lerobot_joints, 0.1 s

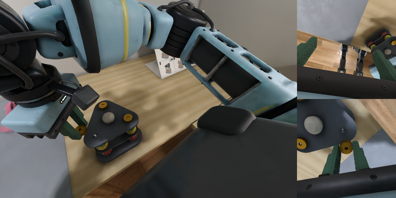R joints 134 13 -80 105 -76 99 -136, 410 5 176, 0 0 -100, -77 64 0, 24. L joints 162 28 -91 72 -61 115 -129, 515 185 388, 0 0 -100, 0 -100 0, 110. Torso joints 306. Base. Head -38 48. Camera 207 -48 425, 53 -41 -75, -61 -79 0
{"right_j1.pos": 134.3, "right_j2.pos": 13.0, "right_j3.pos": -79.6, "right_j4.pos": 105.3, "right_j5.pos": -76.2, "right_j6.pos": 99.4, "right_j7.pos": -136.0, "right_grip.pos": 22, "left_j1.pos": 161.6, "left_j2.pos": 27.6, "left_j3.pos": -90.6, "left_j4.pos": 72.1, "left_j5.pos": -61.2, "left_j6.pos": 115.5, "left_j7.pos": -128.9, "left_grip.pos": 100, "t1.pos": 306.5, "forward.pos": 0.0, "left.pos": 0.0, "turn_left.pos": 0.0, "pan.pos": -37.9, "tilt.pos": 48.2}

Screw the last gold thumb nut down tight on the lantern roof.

{"right_j1.pos": 134.1, "right_j2.pos": 13.0, "right_j3.pos": -79.3, "right_j4.pos": 105.9, "right_j5.pos": -76.3, "right_j6.pos": 99.5, "right_j7.pos": -137.8, "right_grip.pos": 0, "left_j1.pos": 161.6, "left_j2.pos": 27.6, "left_j3.pos": -90.6, "left_j4.pos": 72.1, "left_j5.pos": -61.2, "left_j6.pos": 115.4, "left_j7.pos": -128.9, "left_grip.pos": 100, "t1.pos": 306.5, "forward.pos": 0.1, "left.pos": 0.0, "turn_left.pos": 0.0, "pan.pos": -37.9, "tilt.pos": 48.2}
